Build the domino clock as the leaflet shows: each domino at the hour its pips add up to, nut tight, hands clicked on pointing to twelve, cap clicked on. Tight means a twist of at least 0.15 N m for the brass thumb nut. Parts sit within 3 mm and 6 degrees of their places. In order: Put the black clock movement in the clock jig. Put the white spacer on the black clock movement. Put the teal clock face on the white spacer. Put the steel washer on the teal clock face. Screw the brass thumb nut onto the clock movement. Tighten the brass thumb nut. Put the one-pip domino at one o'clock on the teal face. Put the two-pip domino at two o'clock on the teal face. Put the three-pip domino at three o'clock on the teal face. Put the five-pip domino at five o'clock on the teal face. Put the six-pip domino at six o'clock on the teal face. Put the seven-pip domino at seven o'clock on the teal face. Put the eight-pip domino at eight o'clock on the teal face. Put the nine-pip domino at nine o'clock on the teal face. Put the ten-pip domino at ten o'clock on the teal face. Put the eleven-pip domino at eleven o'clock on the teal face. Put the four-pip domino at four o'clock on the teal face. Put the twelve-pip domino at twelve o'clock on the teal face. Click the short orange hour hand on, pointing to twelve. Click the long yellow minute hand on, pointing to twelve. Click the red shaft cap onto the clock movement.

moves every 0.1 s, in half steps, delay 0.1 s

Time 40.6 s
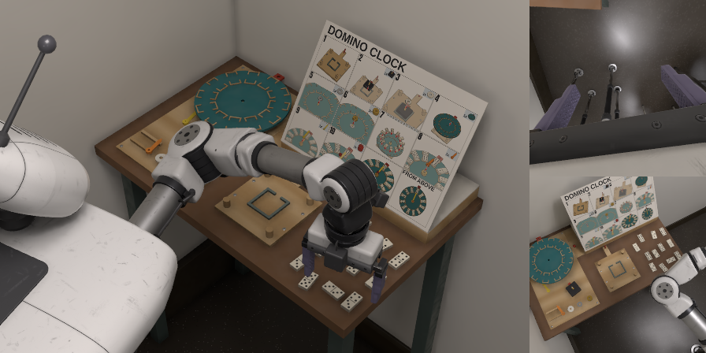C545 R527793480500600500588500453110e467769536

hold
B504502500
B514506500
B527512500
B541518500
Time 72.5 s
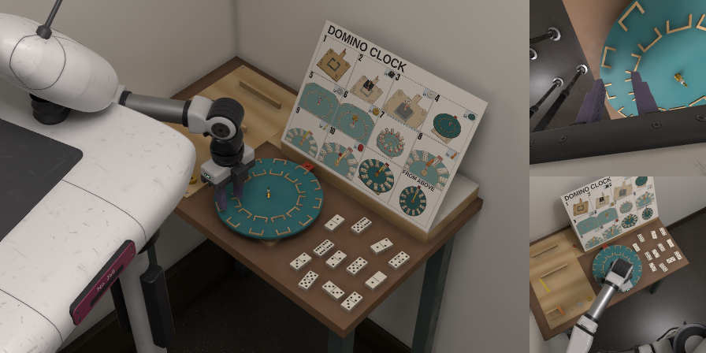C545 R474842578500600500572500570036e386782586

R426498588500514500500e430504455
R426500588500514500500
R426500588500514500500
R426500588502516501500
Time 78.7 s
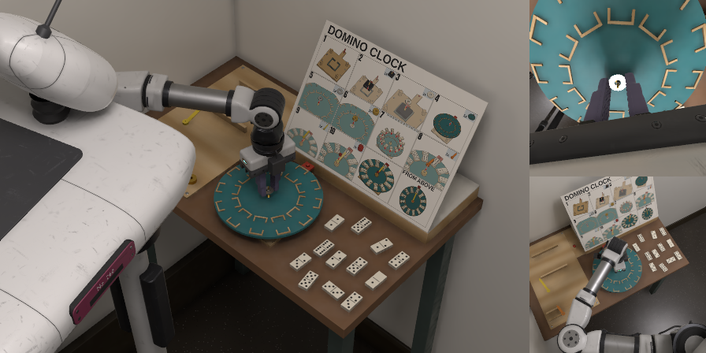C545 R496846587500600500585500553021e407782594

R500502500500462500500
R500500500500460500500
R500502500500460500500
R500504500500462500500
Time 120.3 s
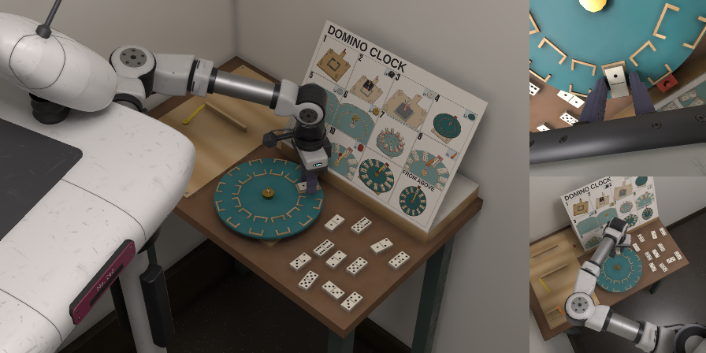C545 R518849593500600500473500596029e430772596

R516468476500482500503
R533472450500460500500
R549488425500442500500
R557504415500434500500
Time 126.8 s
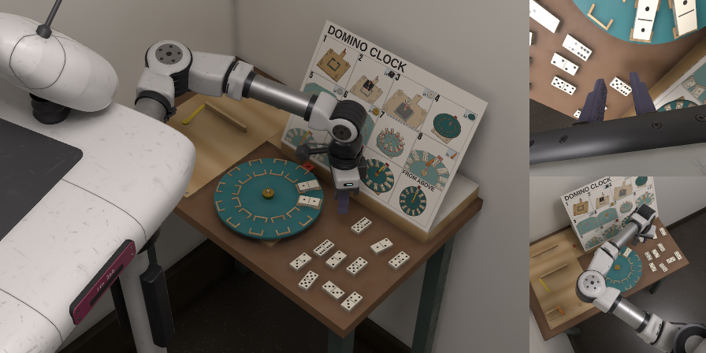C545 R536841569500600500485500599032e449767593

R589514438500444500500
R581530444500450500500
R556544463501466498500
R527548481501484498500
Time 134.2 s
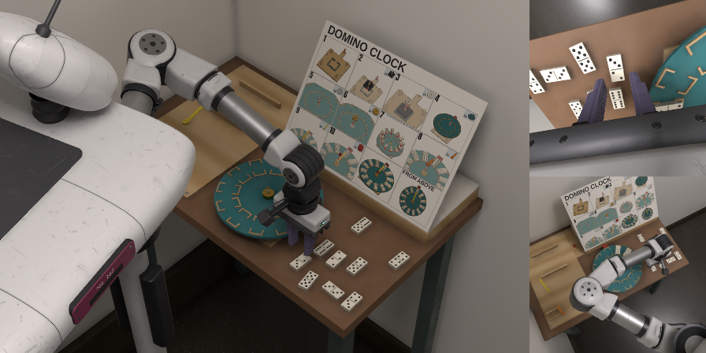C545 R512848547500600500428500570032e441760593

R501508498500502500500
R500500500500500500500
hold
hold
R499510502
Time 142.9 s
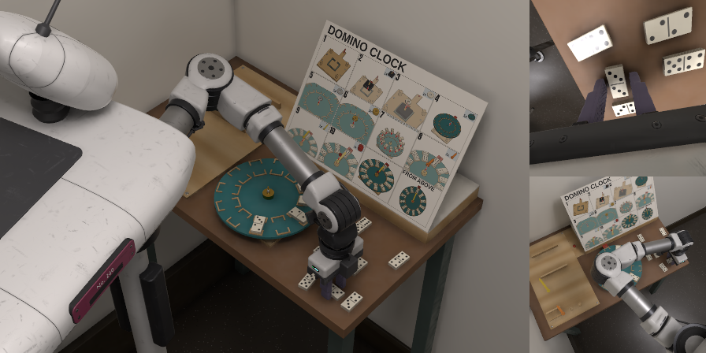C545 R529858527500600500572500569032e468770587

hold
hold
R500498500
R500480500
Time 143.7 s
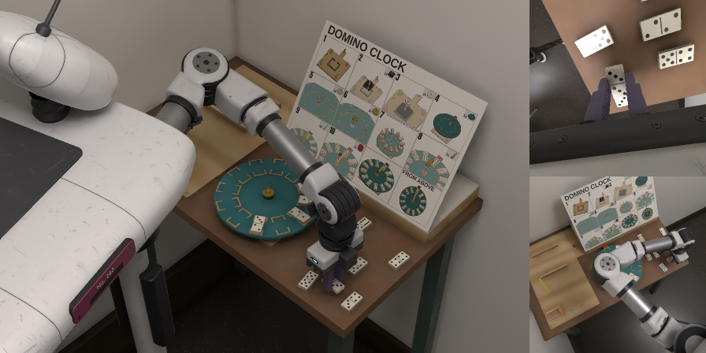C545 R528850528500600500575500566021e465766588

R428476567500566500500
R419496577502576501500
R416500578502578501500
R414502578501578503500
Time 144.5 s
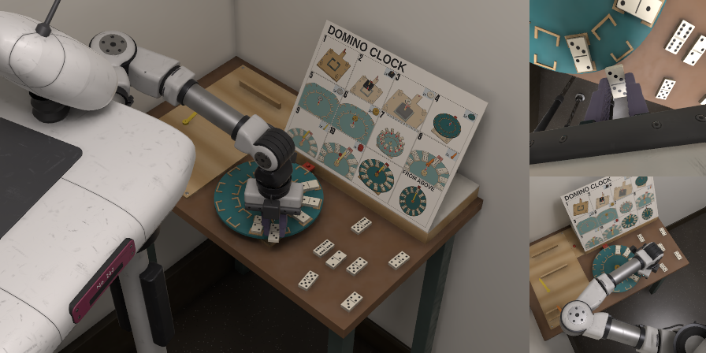C545 R497843555501600500598499478021e419762594

R422502574502574501500
R443514553501554503500
R467524531501532503500
R488522513499514502500
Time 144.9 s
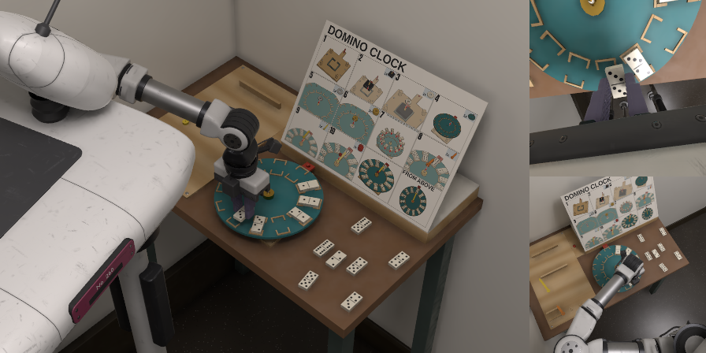C545 R482844569501600500576499435021e397762589

hold
hold
hold
hold
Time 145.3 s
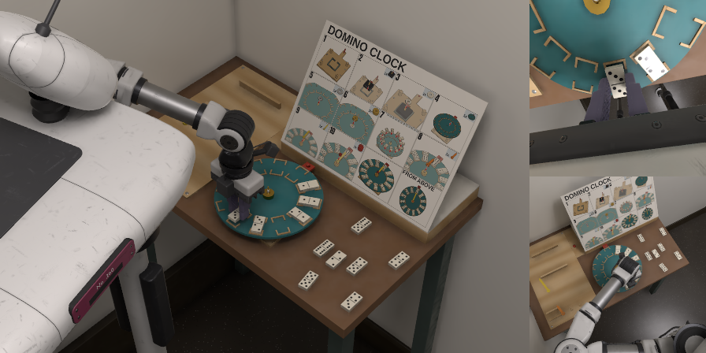C545 R480846571500600500572500431021e396764589

hold
R500502500
R500506500500502500500
R501510498
R501512498
R500512500
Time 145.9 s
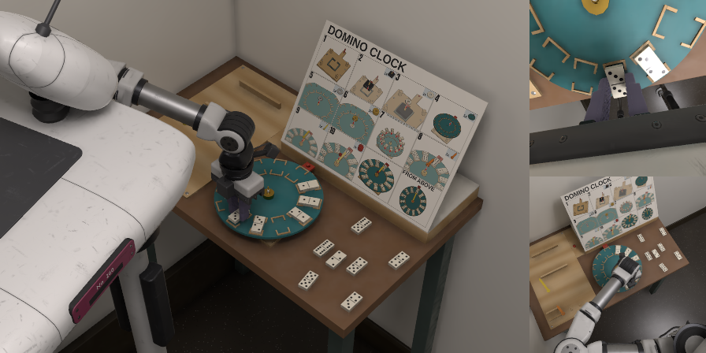C545 R480847570500600500572500430021e396764589

R500510500
hold
R500500500
hold
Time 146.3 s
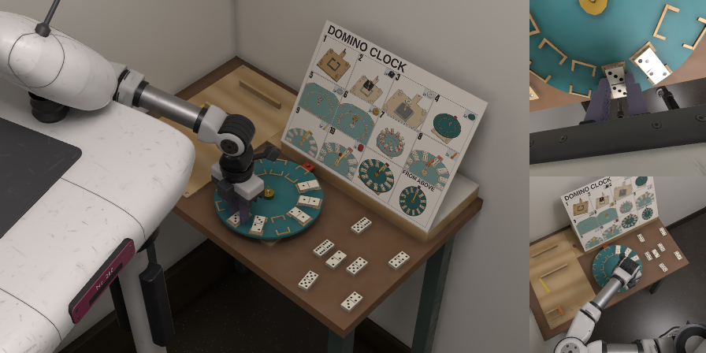C545 R480849570500600500572500430021e396765589

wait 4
R500500500500500500510
R500500500500500500508
hold
hold
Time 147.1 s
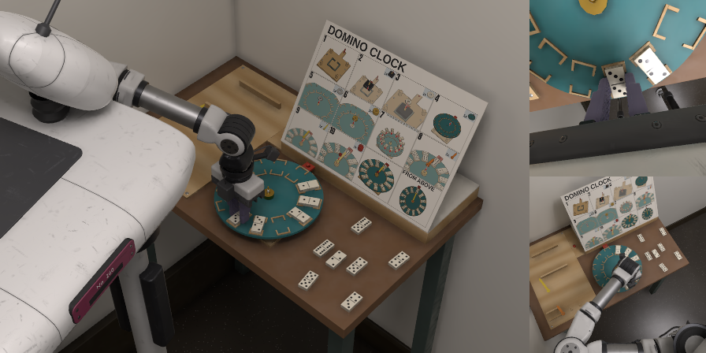C545 R480849570500600500572500430021e396765589

hold
hold
R500492500
R503476497
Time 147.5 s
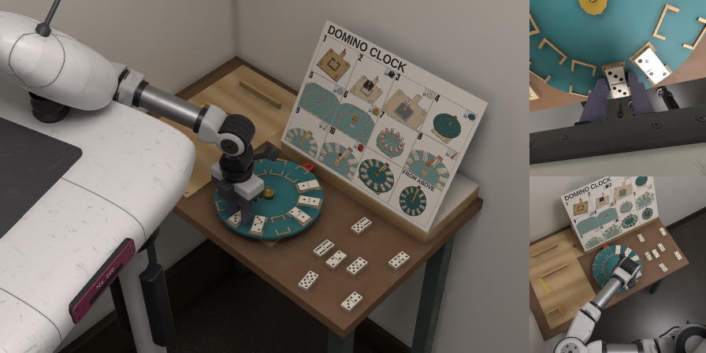C545 R480849570500600500572500430029e396765589

R516460484502500501503
R541456463
R563466442500498500500
R576482432
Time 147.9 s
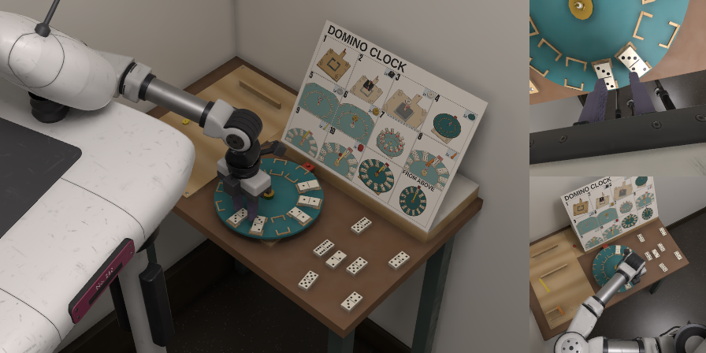C545 R485841566500600501572501430032e400761590

R580496427
R583500426
R583500426
R583500426501498498500
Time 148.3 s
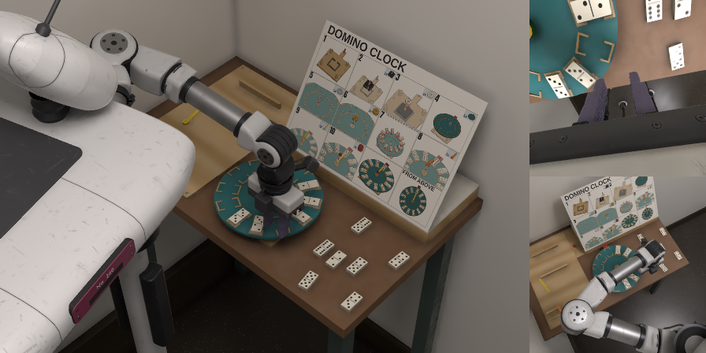C545 R502840551499600500572501431032e423760594

R583500426
R583500426
R581500425498500499500
R580500427
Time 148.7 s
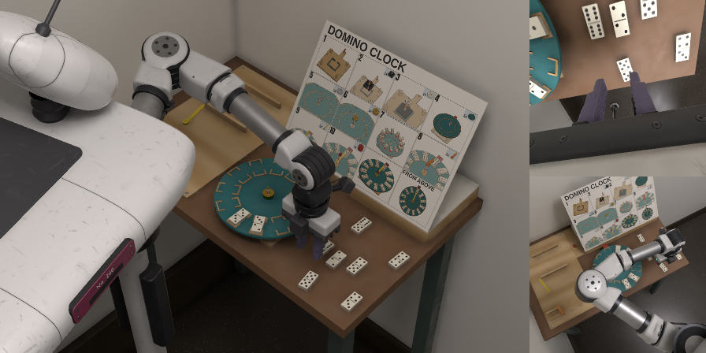C545 R519840537500600501573501432032e448761592

R579506429
R576524434501498498500
R559542445
R536550467
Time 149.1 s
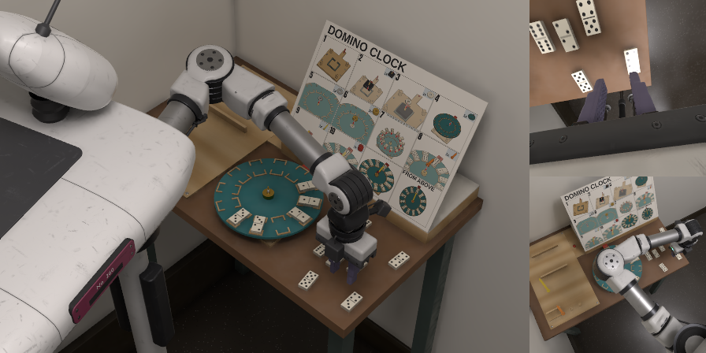C545 R534843523500600500574500432032e470764585

R514542488
R503524497
hold
hold
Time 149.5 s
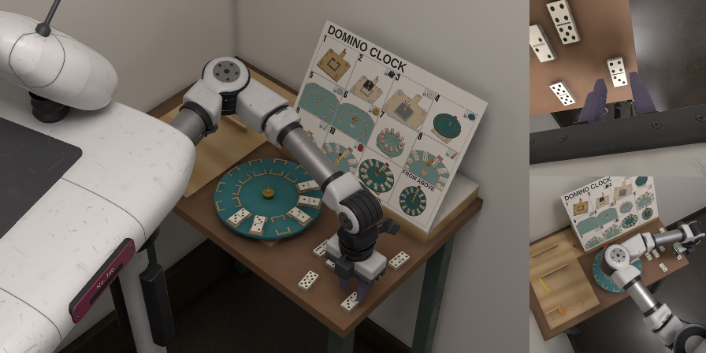C545 R537850520500600500574500432032e477769582

hold
R499514502
R499528502
R500536500
R500532500
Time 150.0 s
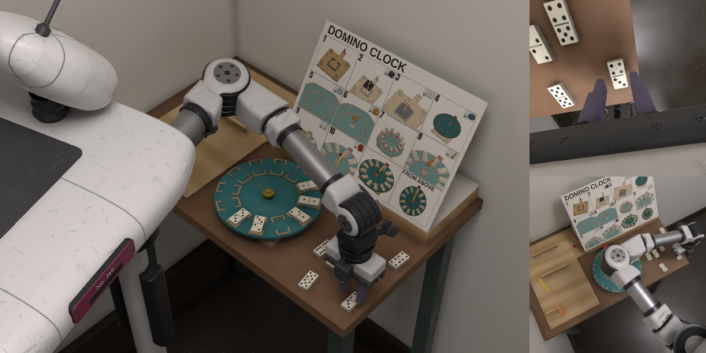C545 R537853520500600500574500432032e477770582

R500522500
R500512500
hold
hold
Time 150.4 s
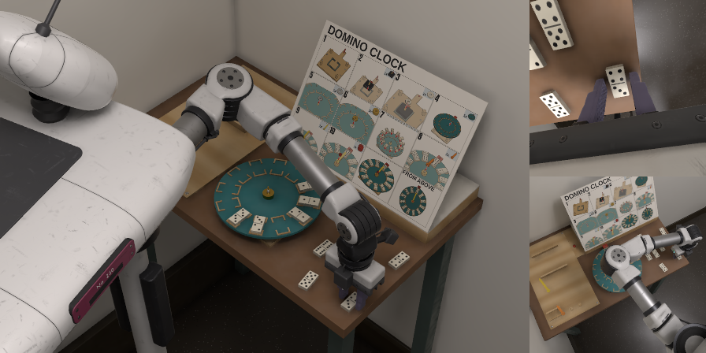C545 R537857521500600500574500432032e478773582

R500500500500500500468
hold
hold
hold
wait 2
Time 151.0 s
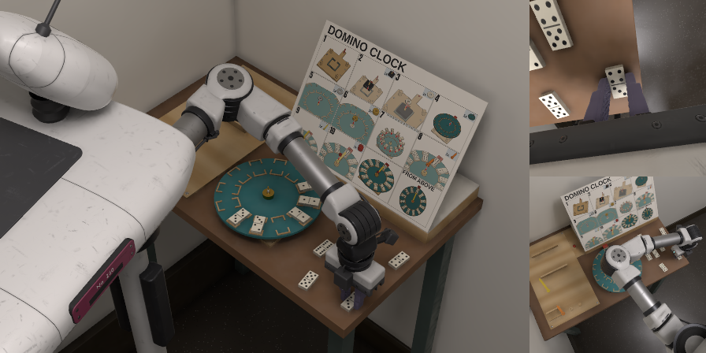C545 R537858520500600500574500432021e478773582

R500496500
R500478500
R497458501
R485434514500504500500
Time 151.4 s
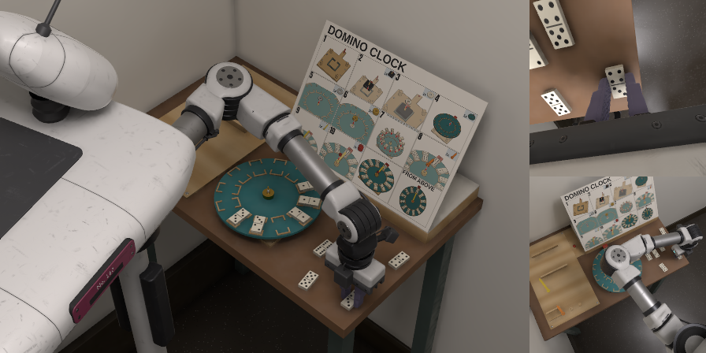C545 R537855520500600500574500432021e477772582

R469426532499508502500
R447444554499514502500
R429474570500518500500
R421494578500520500500
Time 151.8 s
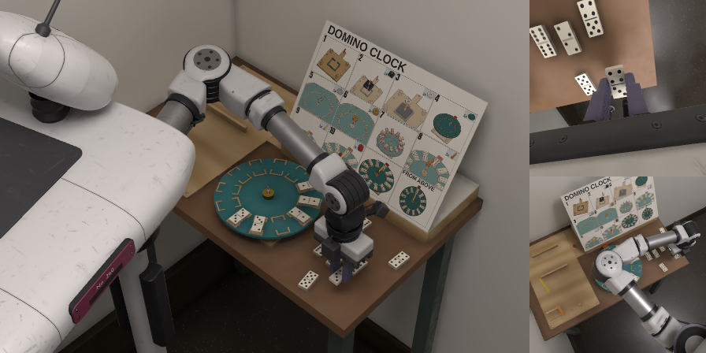C545 R530843528500600500569500427021e468764586

R420500579500520500500
R420500579499520502500
R418502579499520502500
R418500579501520503500
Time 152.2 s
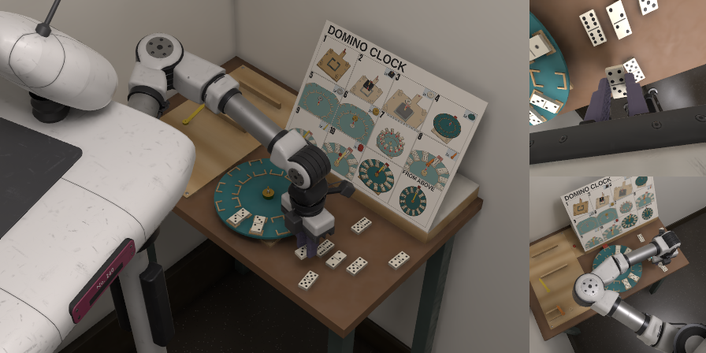C545 R513843543501600500558499418021e445763593

R418500579502520501500
R420500579502520501500
R420500579500520500500
R420500579499520502500
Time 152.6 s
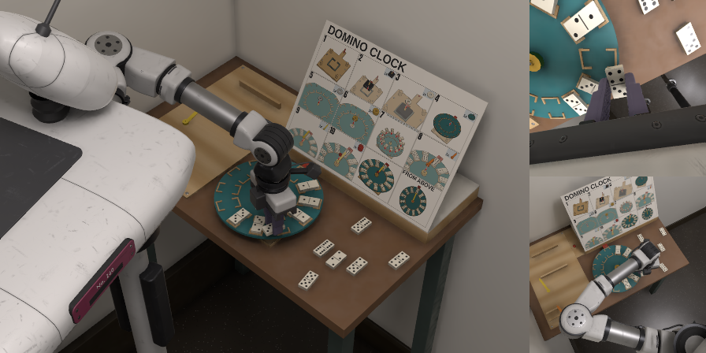C545 R497843559501600500546500411021e420762594

R420500579499520502500
R420500579501520503500
R424502574502518501500
R442514555500514500500
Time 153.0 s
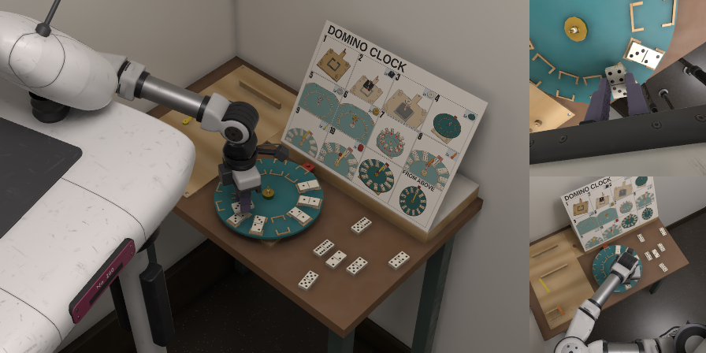C545 R480843575500600500533500406021e397761589

R467526531500508500500
R488522513
hold
R500500500
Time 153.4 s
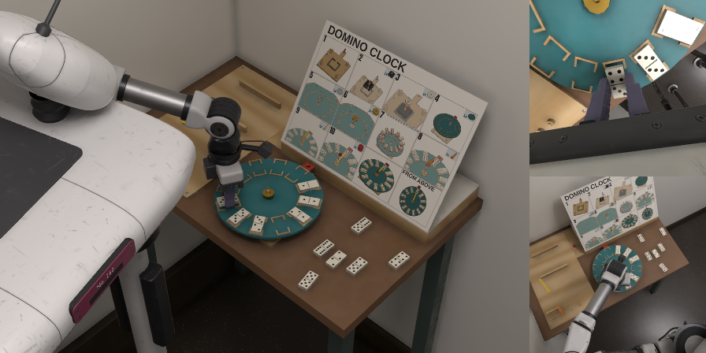C545 R474846580500600500528500404021e388763585

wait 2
R502502501
R502504501500502500500
R502508501
R502510501
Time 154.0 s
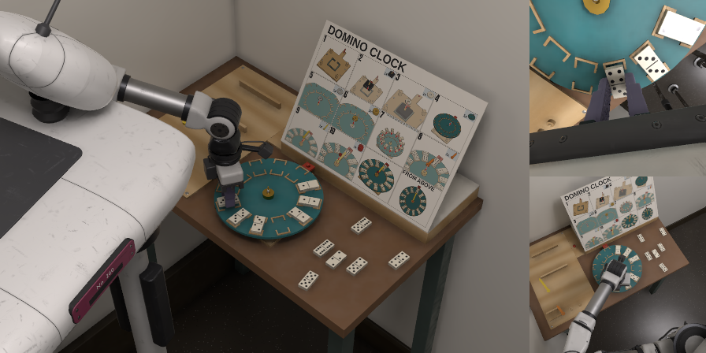C545 R474847581500600500527500404021e388763585

R500512500
R500512500
hold
R500498500
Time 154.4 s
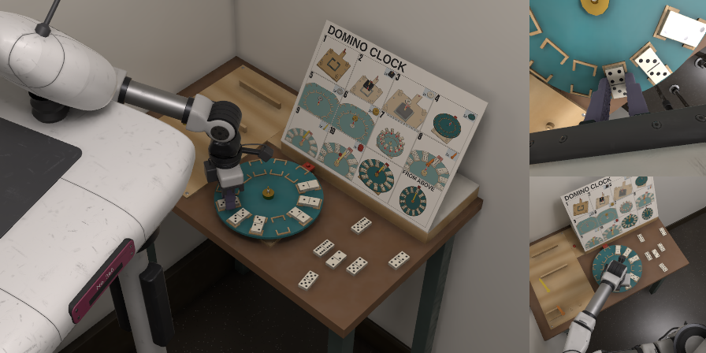C545 R474849581500600500527500404021e388764585

hold
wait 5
R500498500
R500500500
R500506500
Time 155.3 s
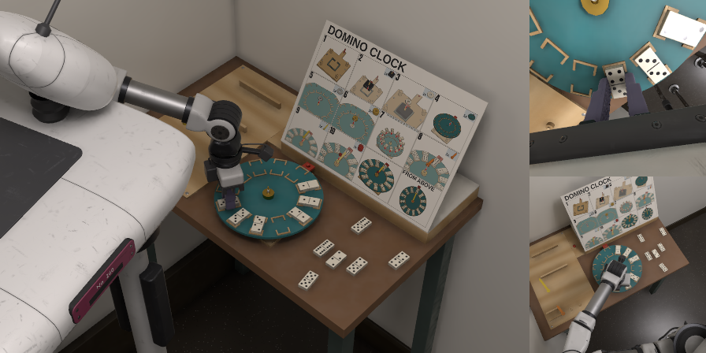C545 R474848581500600500527500404021e388764585

R500510500
hold
R500500500
hold
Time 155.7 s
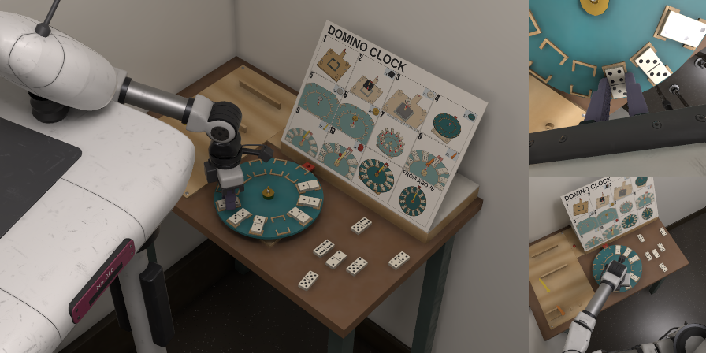C545 R474849581500600500527500404021e388765586

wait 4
R500500500500500500510
R500500500500500500508
hold
hold
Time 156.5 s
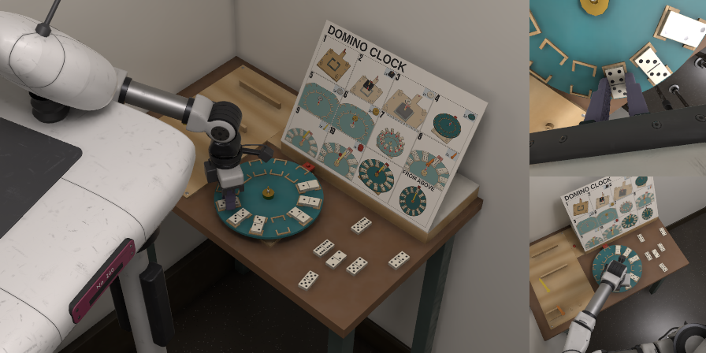C545 R474849580500600500527500404021e388764586

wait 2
R500496500
R505476497500498500500
R519458493500496500503
R553456479500492500500
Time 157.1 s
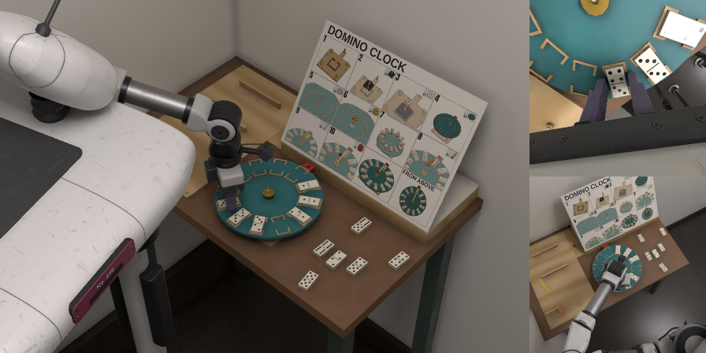C545 R474847580500600500528500404029e388764585

R584466466500488500500
R604482458500486500500
R610494458500484500500
R611500456500482500500
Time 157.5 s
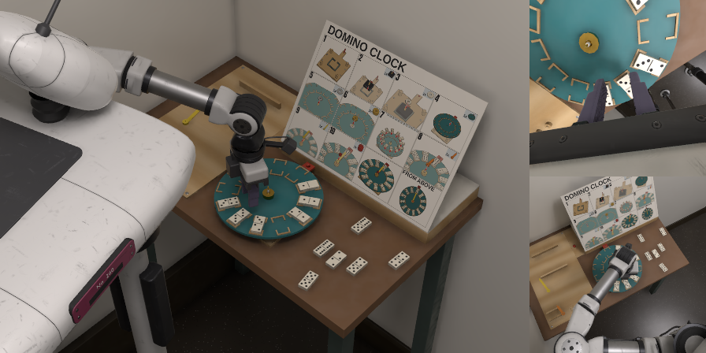C545 R489840575500600500535500406032e403760591

R611500456500482500500
R610500458501484498500
R610500458501484498500
R610500458501484498500
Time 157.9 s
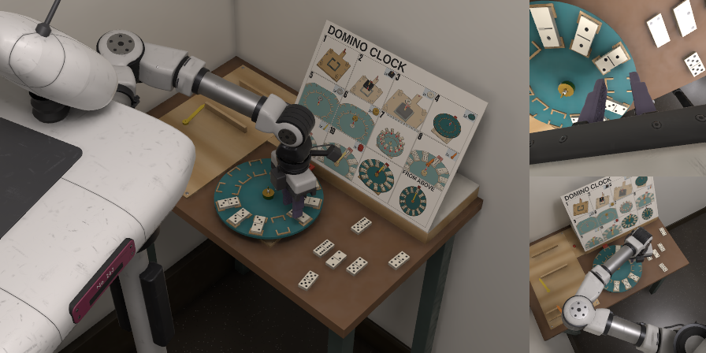C545 R511840567500600500546500411032e429761595

R611500456498484499500
R611500456498482499500
R611500456501482498500
R611500456501484498500
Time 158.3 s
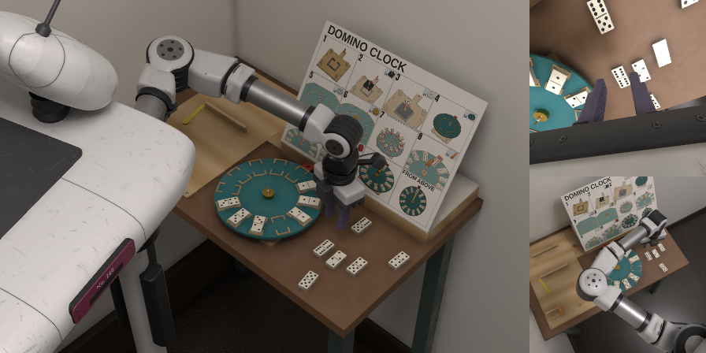C545 R534840558499600500556500417032e453764592

R608502457501484498500
R603516460501484498500
R591534464501486498500
R560550477
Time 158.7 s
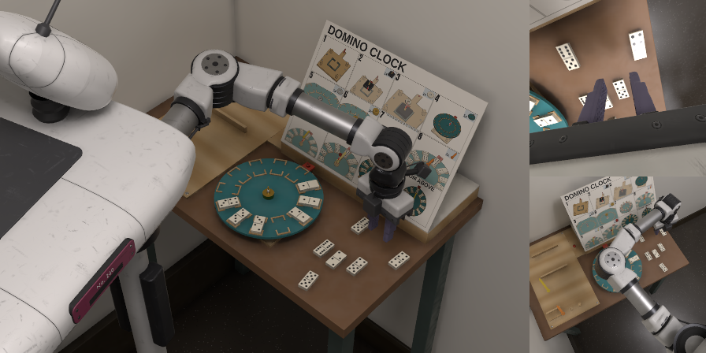C545 R556841550500600500565500424032e474767583

R530550491501496498500
R508532501
R502512501
hold
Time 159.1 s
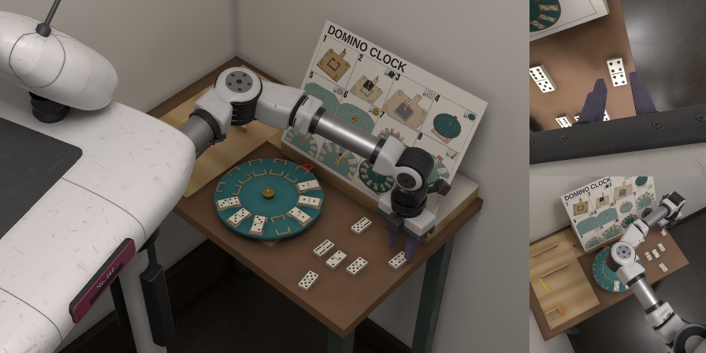C545 R564850547500600500568500427032e482773578

hold
R499502502
R497514501
R497526501
R498534499
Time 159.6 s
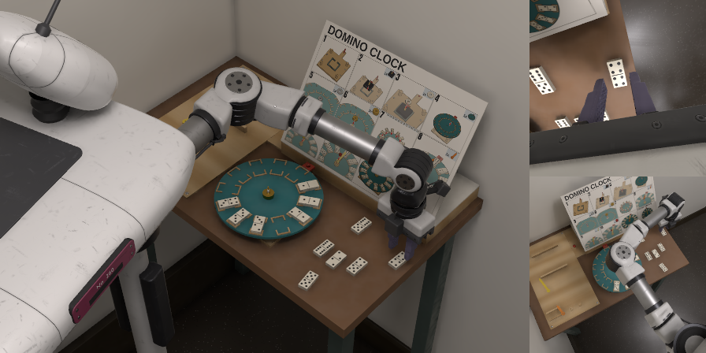C545 R564851547501600500568500427032e482773579

R500534500
R500524500
R502512501500500500468
hold
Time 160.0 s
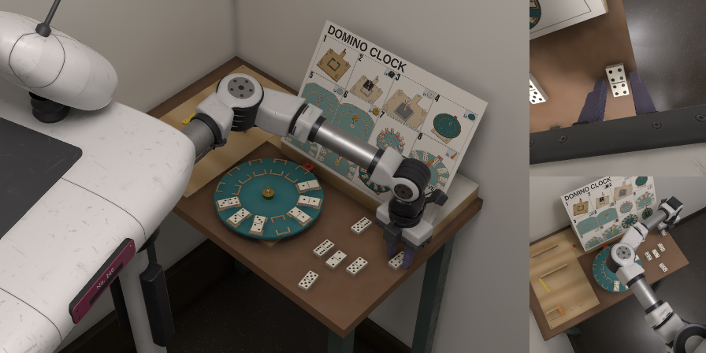C545 R564857547500600500568500427032e483777579

hold
hold
R500496500
R498478499
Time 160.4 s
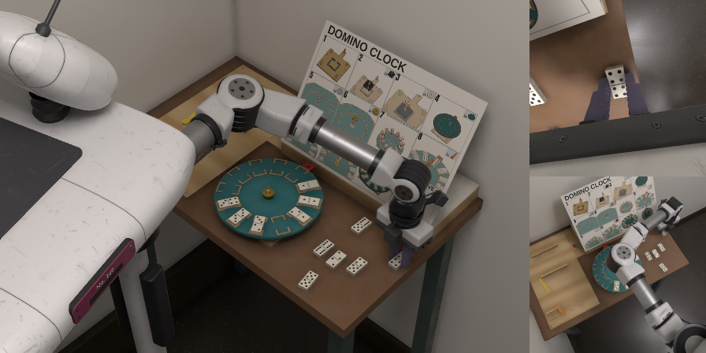C545 R564858547500600500568500427021e483777578

R497456501
R495426503500498500500
R487410506500492500500
R460420521500472500500
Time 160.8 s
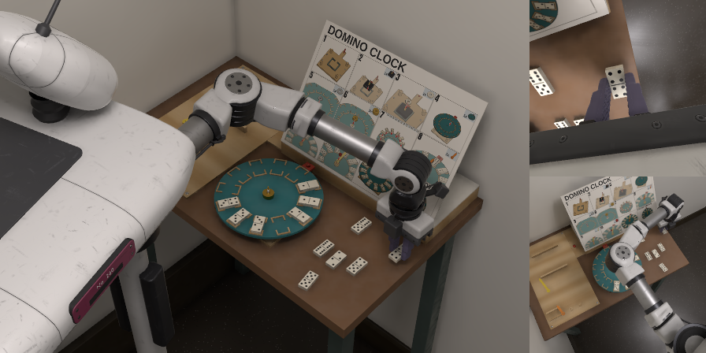C545 R563850547500600500569500427021e481772579

R432446537499452502500
R411474549499438502500
R402492551499432502500
R399500552500430500500
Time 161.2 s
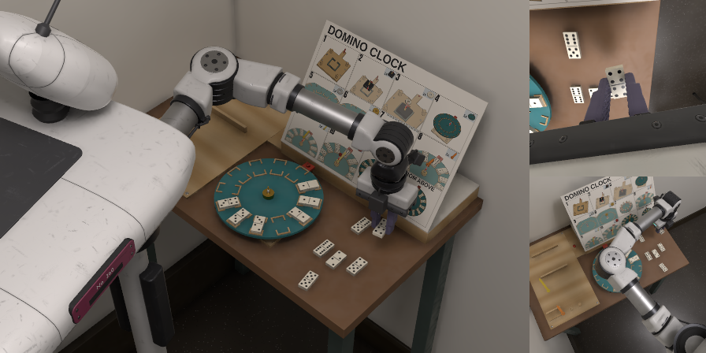C545 R552837553500600500586500449021e469763585

R399502554500430500500
R401500554500432500500
R399502552499432502500e398472516
R401500552499430502500e396470509
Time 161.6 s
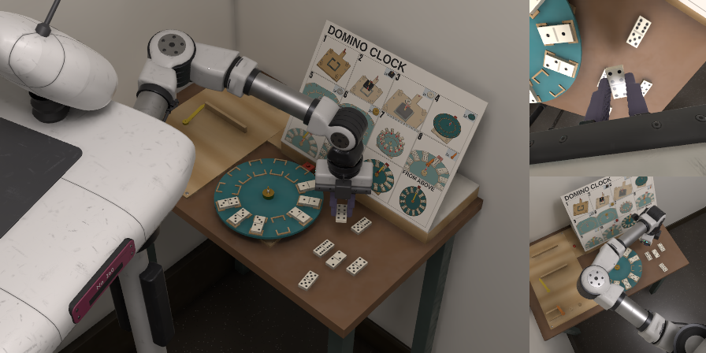C545 R531837564501600501600499495021e448759591

R399500552499430502500e396472503
R401500552500432500500e390494503
R399500552500432500500e384512501
R401500552500430500500
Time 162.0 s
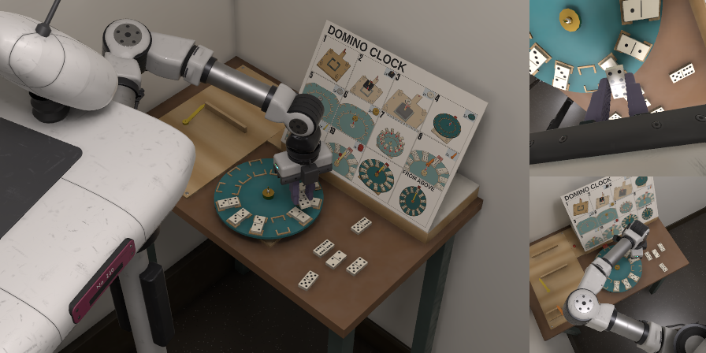C545 R511837573500600500591500542021e427754592

R401500554500430500500
R401500552500432500500
R401504552500432500500
R406514550500436500500
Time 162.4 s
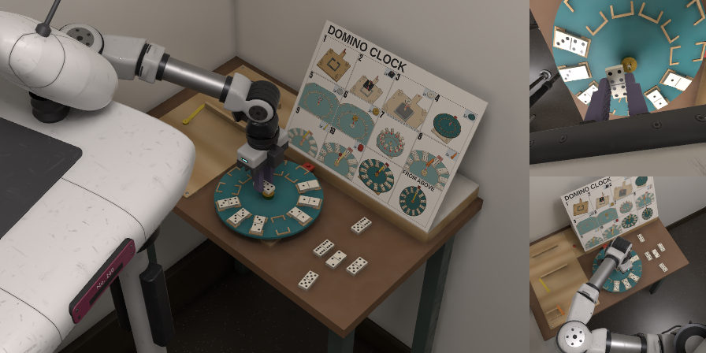C545 R491837584500600500560499580021e405753589

R416526545499442502500
R445540529499462502500
R475544513500482500500
R495532503
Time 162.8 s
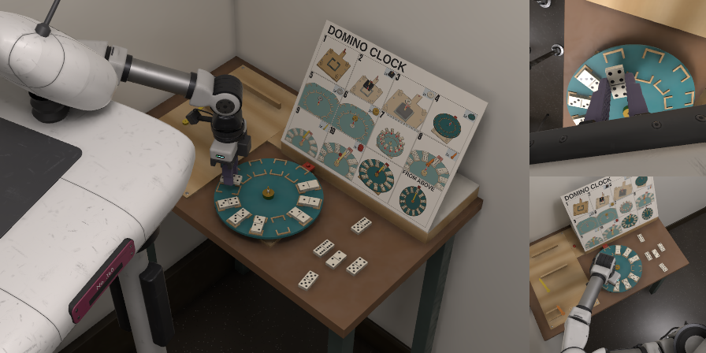C545 R474842592500600500526500597021e390753583

hold
hold
hold
R500502500
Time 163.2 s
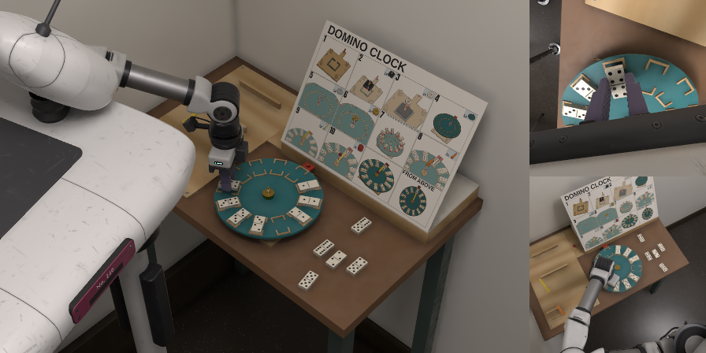C545 R474846592500600500524500597021e390755584

R498504499
R498508499
R500510500
R500512500
